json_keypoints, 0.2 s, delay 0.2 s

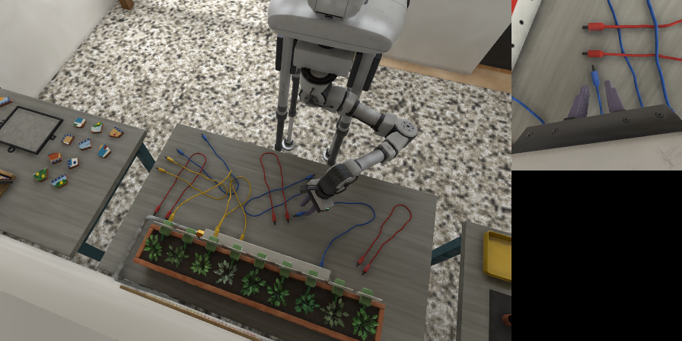R 648 92 42, 28 -31 -91, -76 -65 -1, 29. Base. Camera 1095 82 1169, -43 -18 -89, -33 94 -3
{"arm": {"points": [614.0, 129.5, 150.6, 666.3, 108.3, 41.8, 628.8, 76.2, 41.2]}, "base": [0.0, 0.0, 0.000]}

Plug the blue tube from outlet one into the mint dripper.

{"arm": {"points": [626.5, 118.7, 124.8, 678.4, 96.5, 16.1, 640.3, 65.1, 15.5]}, "base": [0.0, -0.1, 0.000]}
